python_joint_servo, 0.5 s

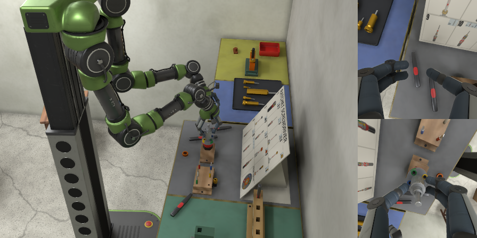R joints -41 8 91 -15 -63 -156, 474 86 1002, -2 -1 -100, -95 -33 2, 33, tips 0 -26 145, 12 25 147, -12 25 147. L joints 22 -7 98 50 -81 51, 522 280 983, 58 0 -82, 0 -100 0, 32, tips 0 25 130, 12 -24 131, -12 -24 131. Torso joints 832. Base. Camera 424 -1361 2223, -4 78 -62, 100 4 -2
right.servo_j([-0.715, 0.144, 1.592, -0.270, -1.108, -2.718])
right.gripper.move(0.033)
right.move_thumb(0.000, -0.026, 0.145)
right.move_index(0.012, 0.025, 0.147)
right.move_middle(-0.012, 0.025, 0.147)
left.servo_j([0.391, -0.117, 1.711, 0.880, -1.418, 0.891])
left.gripper.move(0.032)
left.move_thumb(0.000, 0.025, 0.130)
left.move_index(0.012, -0.024, 0.131)
left.move_middle(-0.012, -0.024, 0.131)
torso.move(0.832)
base.move(0.000, 0.000, 0.000)

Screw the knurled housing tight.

right.servo_j([-0.696, 0.130, 1.610, -0.175, -1.062, -2.876])
right.gripper.move(0.031)
right.move_thumb(0.000, -0.024, 0.145)
right.move_index(0.012, 0.023, 0.147)
right.move_middle(-0.012, 0.022, 0.147)
